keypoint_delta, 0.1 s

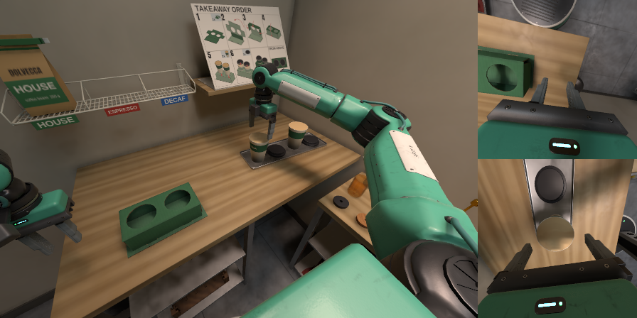R 89 352 622, 0 100 0, 55 0 -84, 110. L -393 382 174, 2 100 -5, -85 -1 -53, 39. Base. Camera 517, 0 63 77, 100 0 0

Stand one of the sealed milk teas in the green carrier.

R500507502 L500500500 B500500500
